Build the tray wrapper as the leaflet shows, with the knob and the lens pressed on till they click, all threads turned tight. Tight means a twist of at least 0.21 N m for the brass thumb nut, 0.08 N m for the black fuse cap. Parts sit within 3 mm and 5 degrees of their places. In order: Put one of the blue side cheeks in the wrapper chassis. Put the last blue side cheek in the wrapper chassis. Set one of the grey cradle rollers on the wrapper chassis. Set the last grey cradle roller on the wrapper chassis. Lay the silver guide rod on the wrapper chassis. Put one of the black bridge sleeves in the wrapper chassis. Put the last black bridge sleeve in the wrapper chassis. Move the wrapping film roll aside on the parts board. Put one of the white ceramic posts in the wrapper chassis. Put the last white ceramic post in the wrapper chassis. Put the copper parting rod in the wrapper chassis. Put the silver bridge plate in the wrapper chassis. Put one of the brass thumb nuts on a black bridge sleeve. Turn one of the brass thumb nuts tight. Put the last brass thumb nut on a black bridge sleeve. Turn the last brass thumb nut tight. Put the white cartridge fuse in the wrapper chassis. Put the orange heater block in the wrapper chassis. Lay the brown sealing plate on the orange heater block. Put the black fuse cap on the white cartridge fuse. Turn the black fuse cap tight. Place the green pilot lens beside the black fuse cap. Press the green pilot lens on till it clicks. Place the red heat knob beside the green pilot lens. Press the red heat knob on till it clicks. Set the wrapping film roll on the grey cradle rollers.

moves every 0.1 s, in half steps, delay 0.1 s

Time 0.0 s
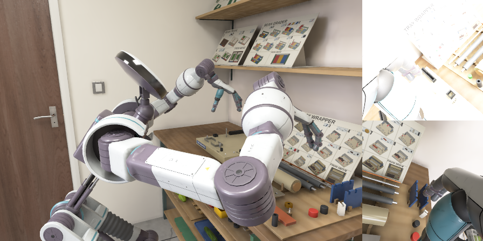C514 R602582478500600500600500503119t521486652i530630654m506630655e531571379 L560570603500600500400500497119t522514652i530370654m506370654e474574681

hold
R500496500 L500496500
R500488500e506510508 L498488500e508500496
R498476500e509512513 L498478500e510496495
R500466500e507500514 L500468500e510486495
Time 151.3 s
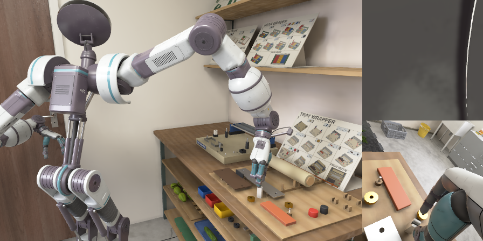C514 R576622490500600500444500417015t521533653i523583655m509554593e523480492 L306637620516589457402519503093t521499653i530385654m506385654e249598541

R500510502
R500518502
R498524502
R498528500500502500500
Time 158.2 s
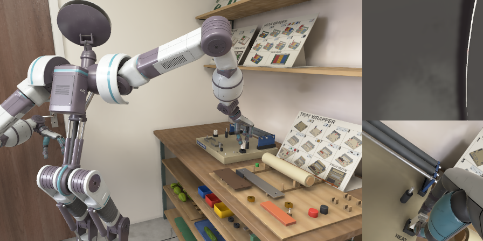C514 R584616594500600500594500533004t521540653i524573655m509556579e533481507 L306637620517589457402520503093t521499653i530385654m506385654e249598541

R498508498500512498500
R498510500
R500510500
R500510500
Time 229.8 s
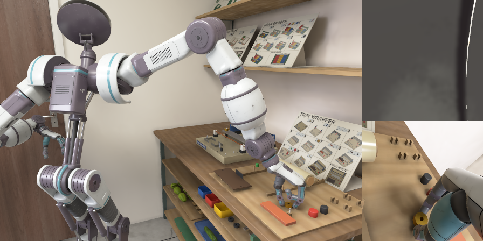C514 R597636470500600500587500451012t521535653i523581655m508555593e521481488 L306637620516589457402519503093t521499653i530385654m506385654e249598541

Rt501510497i501490497m500499496
Rt501511497i501490497
Rm500500496
Rm500500496
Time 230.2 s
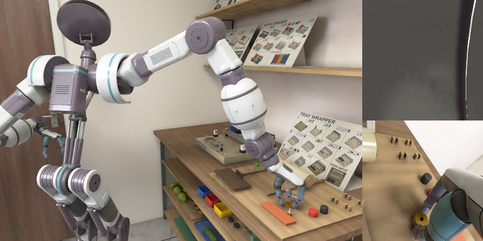C514 R597636470500600500587500451010t521536652i523579654m508554589e521481488 L306637620516589457402519503093t521499653i530385654m506385654e249598541

Rt501510498m500500496
Rm500500496
hold
R500494500m500500496
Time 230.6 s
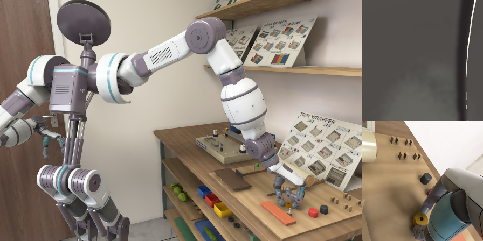C514 R597636470500600500587500451010t521536653i523579654m509554585e521481488 L306637620516589457402519503093t521499653i530385654m506385654e249598541

R500486500
R500476500m500500497
R500468500m500501498
R500458506500498500500
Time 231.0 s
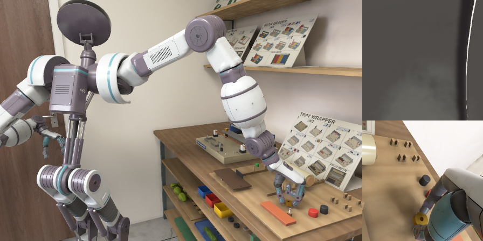C514 R598633470500600500587500451010t521536653i523579654m509554581e521479489 L306637620516589457402519503093t521499653i530385654m506385654e249598541

R499452516500494500500e487460513
R498454536500486500500e483460509
R497460558500478500500e480464503
R496464580502470500500e478468497
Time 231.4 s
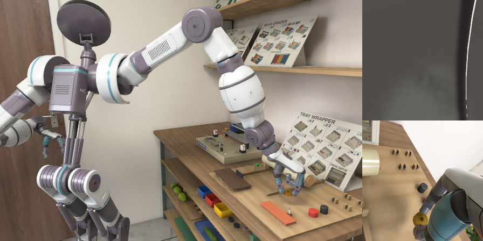C514 R597624474500600499590500456011t521536653i523579654m509555579e517471491 L306637620516589457402519503093t521499653i530385654m506385654e249598541

R497466598502464500500e476474495
R496468608500460500500e480478495
R496470612502458500500e484482497
R498472614502456500500
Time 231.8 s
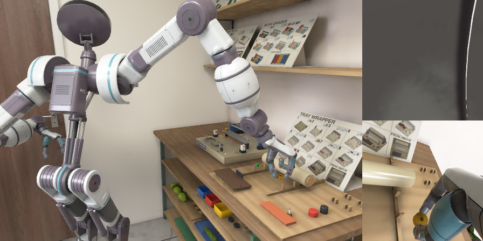C514 R597616494500600499598500480011t521536653i523579654m509555579e513464491 L306637620516589457402519503093t521499653i530385654m506385654e249598541

R496474614502456500500
R496474614502456500500
R496476614502456502500
R498480616502456502500
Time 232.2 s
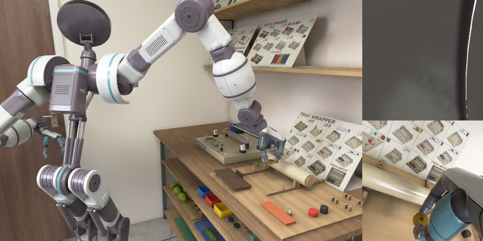C514 R596610519501600499599500513011t521536653i523579654m509555579e512461492 L306637620516589457402519503093t521499653i530385654m506385654e249598541

R498484618502456500500
R498488618502456500500
R498490616502456500500
R498490616502456500500
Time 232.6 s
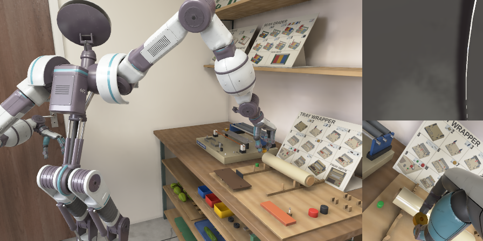C514 R595606544500600499590500545011t521536653i523579654m509555579e515461496 L306637620516589457402519503093t521499653i530385654m506385654e249598541

R496490616502456502500
R496490618502456502500
R498492618502456500500
R498494618502456500500e536532530
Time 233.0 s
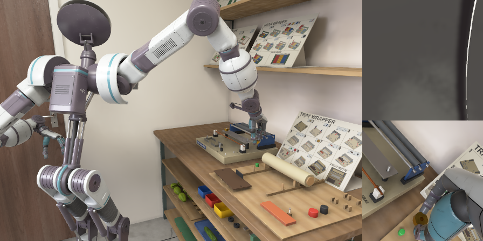C514 R594604569500600499570501572011t521536653i523579654m509555579e521463504 L306637620516589457402519503093t521499653i530385654m506385654e249598541

R498496616502456500500
R500502610502458500500
R500508604502462500500
R499516586502468502500
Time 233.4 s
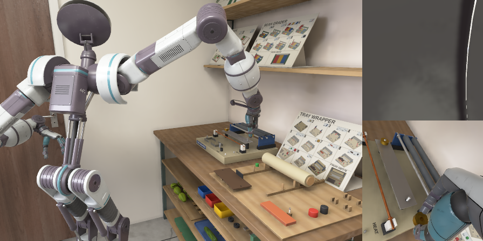C514 R594604595500600499543501590011t521536653i523579654m509555579e530470512 L306637620516589457402519503093t521499653i530385654m506385654e249598541

R498518566502476500500
R500516540502486500500
R501512520502492500500
R502506508
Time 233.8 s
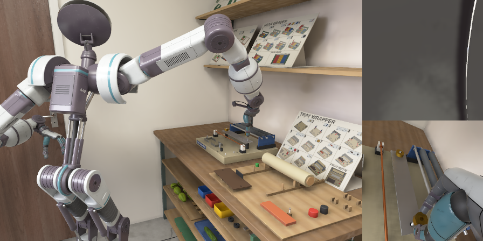C514 R594607610500600499525501597011t521536653i523579654m509555579e536478519 L307637620516589457402519503093t521499653i530385654m506385654e249598541

hold
hold
hold
hold
R500504498
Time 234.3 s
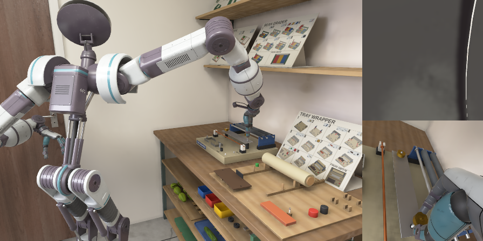C514 R594608611500600500524500597011t521536653i523579654m509555579e537480519 L306637620516589457402520503093t521499653i530385654m506385654e249598541

R502506498
R502506498
R502506498t502510498m500501499
R500508500
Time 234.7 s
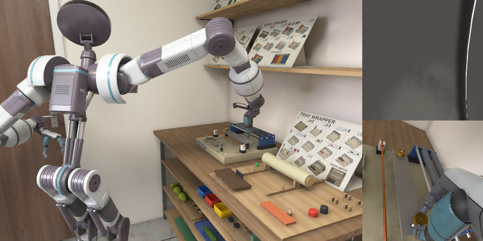C514 R594609610500600500524500597011t521536653i523579654m509555579e537481519 L306637620516589457402519503093t521499653i530385654m506385654e249598541

R500510500
R500510500
R500510500
R500510500
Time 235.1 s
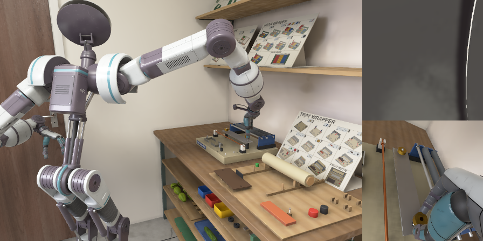C514 R594611610500600500524500597011t522536653i523579654m509556579e538483519 L306637620517589457402520503093t521499653i530385654m506385654e249598541

R500510500
R500510500
R500510500
R500510500
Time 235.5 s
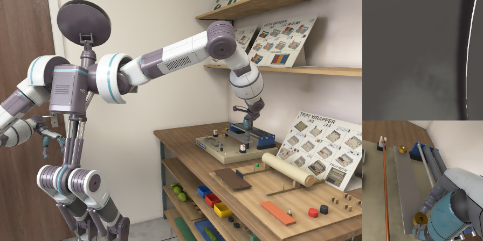C514 R594614610500600500524500597011t522536653i523579654m509556579e539484519 L306637620517589457402520503093t521499653i530385654m506385654e249598541

R500508500
R500510500
hold
R500500500
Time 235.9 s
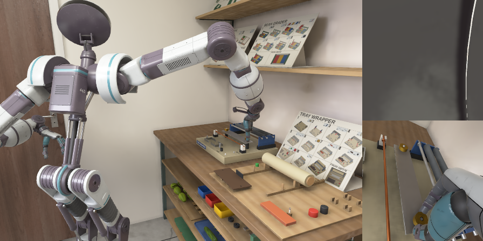C514 R594615610500600500524500597011t522536653i523579654m509556579e539485519 L306637620517589457402520503093t521499653i530385654m506385654e249598541

hold
hold
R500500500
hold
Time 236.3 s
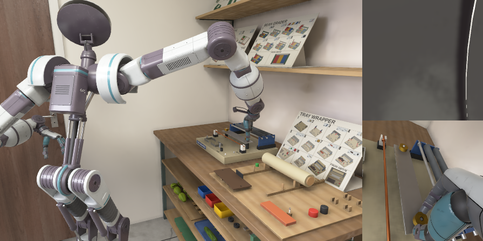C514 R594615610500600500524500597011t522536653i523579654m509556579e539485519 L306637620517589457402520503093t521499653i530385654m506385654e249598541

hold
Rt501505499i501495499
Rt500501500i500500501
Rt500499500i500501500
hold
Rt500499500i500501499
Rt500499500
Rt500495500i499504500
hold
Rm500499503
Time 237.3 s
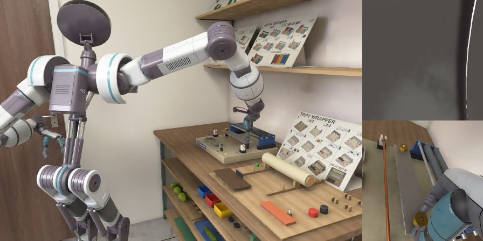C514 R594615610500600500524500597018t521532653i523583654m509556579e539485519 L306637620516589457402519503093t521499653i530385654m506385654e249598541

Ri500502500m500498508
R498498496t500499500i500502500m500498509
R493498488m500499509
R499496480m500500503
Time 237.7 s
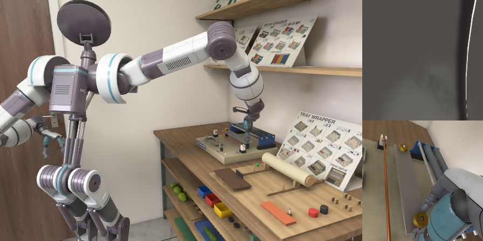C514 R594615610500600500524500597020t521529653i523586654m509554587e539485519 L306637620516589457402519503093t521499653i530385654m506385654e249598541

R517496475m500500503
R522500469i500498500m500500503
R514502463
R496502460i500494500m500501502
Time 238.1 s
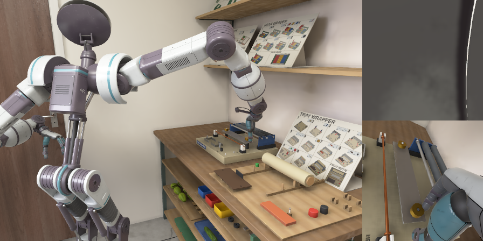C514 R597614605500600500524500597024t521529653i522592655m509554591e538485516 L306637620517589457402520503093t521499653i530385654m506385654e249598541

R478500463i501492500
R461500478i501491499
R452502497i501493499
R457502518
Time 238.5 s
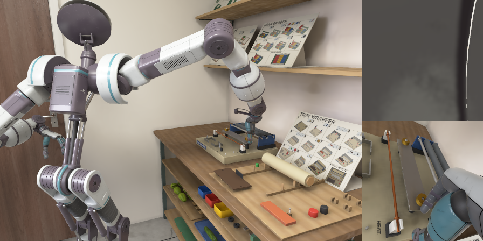C514 R592614598500600500524500597020t521529653i523583654m509554592e535483511 L307637620516589457402520503093t521499653i530385654m506385654e249598541

R472502533i500501500
R490502538i499504500
R508502536i499505501
R524500531i499507501
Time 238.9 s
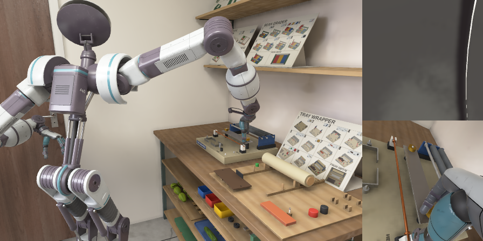C514 R587614604500600500524500597019t521529653i523581654m509555593e535481514 L306637620516589457402519503093t521499653i530385654m506385654e249598541

R537500520i498508501
R544500502
R541502484i498502500
R528502469
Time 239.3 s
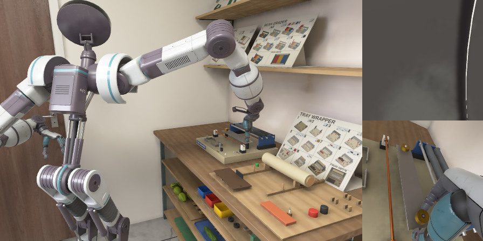C514 R594614608500600500523500597023t521529653i522591655m509555593e538483518 L306637621516589457402519503093t521499653i530385654m506385654e249598541

R512500461i500498500e492508472
R494498462i500496500
R478498467i500494499
R463500480i501492499
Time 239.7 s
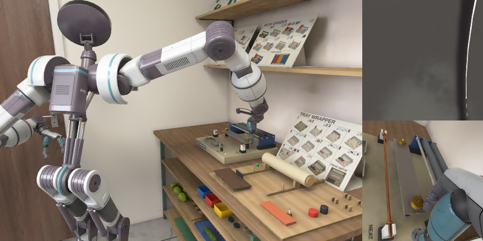C514 R597614600500600500524500597025t521529653i521594655m509555593e537485514 L307637620517589457402520503093t521499653i530385654m506385654e249598541

R452502497i501492499
R453502517i500497500
R468502534
R488502541i499502500
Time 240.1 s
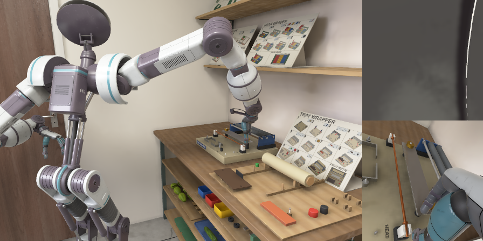C514 R588614600500600500524500597020t521529653i523584654m509555593e535481511 L306637620517589457402520503093t521499653i530385654m506385654e249598541

R508502538i499504500
R524502531i499507501
R537500518i498508501
R544500500i498507501
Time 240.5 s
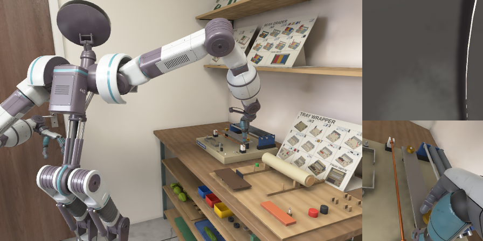C514 R589615608500600500523500597021t521529653i523585654m509555593e537482517 L306637620517589457402520503093t521499653i530385654m506385654e249598541

R543500484
R530502472
R512500463i500497500
R494498462i500496500
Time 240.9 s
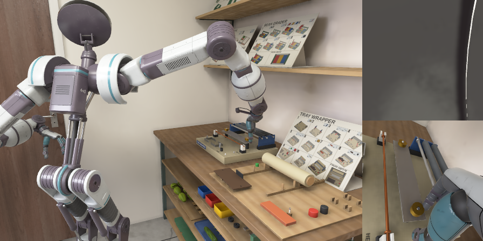C514 R597615604500600500523500597025t521529653i521593655m509555593e538484517 L307637620516589457402519503093t521499653i530385654m506385654e249598541

R478500465i500493500
R463500478i501491499
R450500495i501490499e489488483
R451502517i500495499
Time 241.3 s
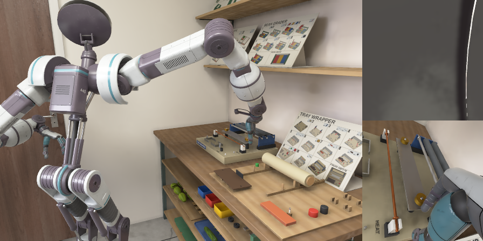C514 R593615597500600500525500597021t521529653i522585655m509555593e535482512 L307637620516589457402519503093t521499653i530385654m506385654e249598541

R468502534
R490504540i500502500
R508502538i499504500
R522500529i499505501
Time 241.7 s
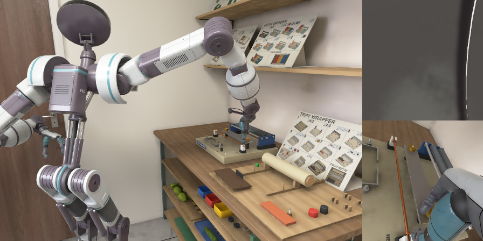C514 R587615605500600500524500597019t521529653i523582654m509555593e536481514 L306637620517589457402520503093t521499653i530385654m506385654e249598541

R535500518i499506501
R537498512i498506501
R525500513i499503500
R509502513i499501500
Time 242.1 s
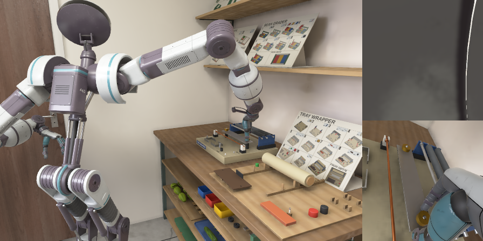C514 R593615609500600500523500597023t521529653i522589655m509555593e538483519 L306637620516589457402520503093t521499653i530385654m506385654e249598541

R502500506i500499500
Ri500498500
hold
hold
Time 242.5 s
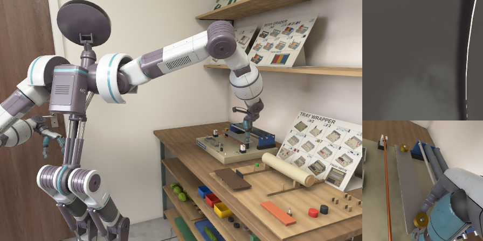C514 R594615610500600500524500597022t521529653i522588655m509555593e539484520 L306637620516589457402520503093t521499653i530385654m506385654e249598541

R500500492
R501498482
R511498477
R521498475
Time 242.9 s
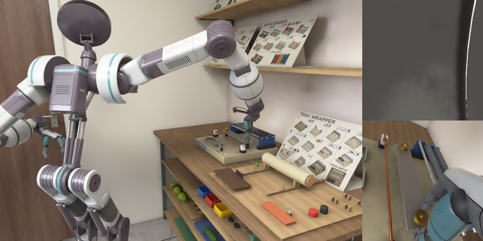C514 R594614608500600500524500597023t521529653i522590655m509555593e538483519 L306637620517589457402520503093t521499653i530385654m506385654e249598541

R518502467i501497499
R506502460i501495499
R488502459i501493499
R470500468i501492499
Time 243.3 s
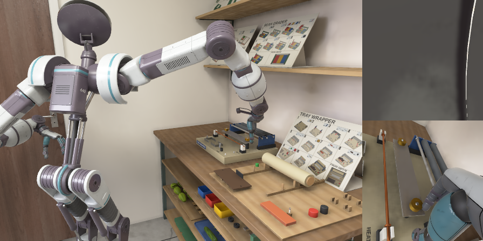C514 R597614601500600500524500597024t521529653i522591655m509555593e537484515 L307637620517589457402519503093t521499653i530385654m506385654e249598541

R457500488i501493499
R454500508i501496499
R465502524i500501500
R480502535i499503501
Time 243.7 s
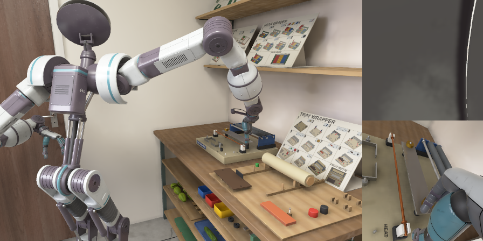C514 R589614599500600500524500597020t521529653i523583654m509555593e535481512 L306637620517589457402520503093t521499653i530385654m506385654e249598541

R500502538
R516500535i499506501
R533500526i499507501e513518517
R541502512i498507501
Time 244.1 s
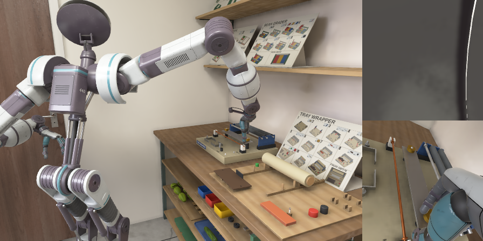C514 R588614606500600500523500597019t521529653i523582654m509555593e537481517 L306637620516589457402519503093t521499653i530385654m506385654e249598541

R544500492i498505500
R537502476
R522500465i500498500
R504498462i500496500
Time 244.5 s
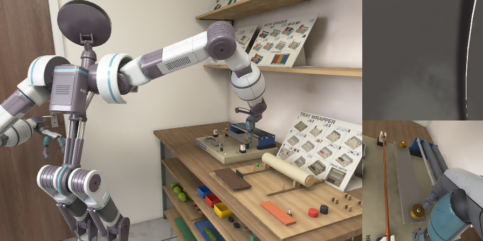C514 R597615605500600500523500597024t521529653i522593655m509555593e538484518 L307637620516589457402519503093t521499653i530385654m506385654e249598541

R486498463i500495500
R470502470i500493499
R459502488i501492499
R450502507i500493499
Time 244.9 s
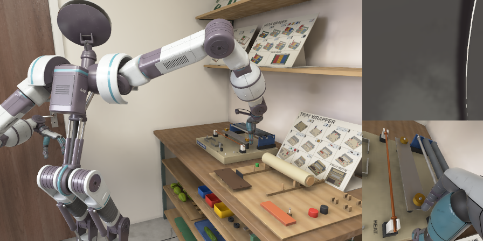C514 R595615597501600500525500597023t521529653i522589655m509555593e536483512 L307637620516589457402519503093t521499653i530385654m506385654e249598541

R461500526i500498500
R478500539i499501500
R500502540i499503500
R516502537i499506501
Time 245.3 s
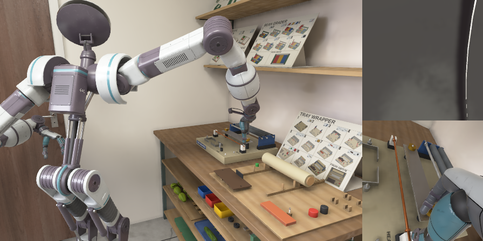C514 R587614603500600500524500597019t521529653i523581654m509555593e535480514 L306637620517589457402520503093t521499653i530385654m506385654e249598541

R531502526i499507501
R541500512i498508501
R544500492i498506501
R537500476
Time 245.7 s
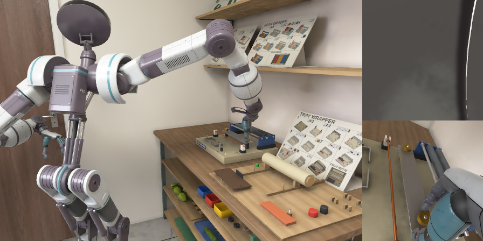C514 R593615608500600500523500597023t521529653i522590655m509555593e538482519 L306637621517589457402520503093t521499653i530385654m506385654e249598541

R522500465
R504500460i500497499
R486500463i500495499
R469500472i500494499
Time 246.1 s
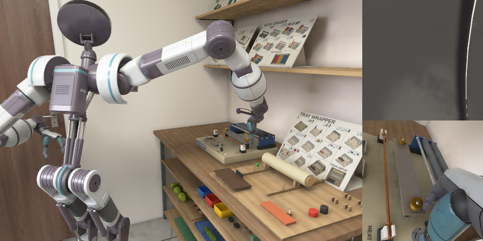C514 R597615601500600500524500597025t521529653i521593655m509555593e538484516 L307637620517589457402520503093t521499653i530385654m506385654e249598541

R458500490i501493499e487490477
R452500507i500494499e493490490
R461500526i500499500
R476502537
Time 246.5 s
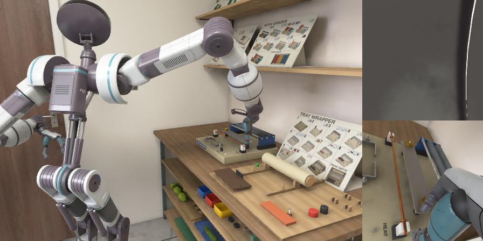C514 R589615599500600500524500597021t521529653i523584654m509555593e535481511 L306637620517589457402520503093t521499653i530385654m506385654e249598541

R500504540i499502501
R518502537i499505501
R531500524i499505501
R539498514i498508501
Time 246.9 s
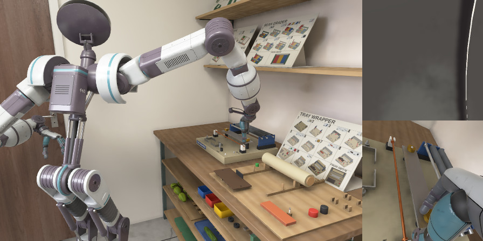C514 R589615607499600500523500597019t521529653i523583654m509555593e537481517 L306637620516589457402519503093t521499653i530385654m506385654e249598541

R533500512
R517502513
R505502510i500499500
Ri500498500
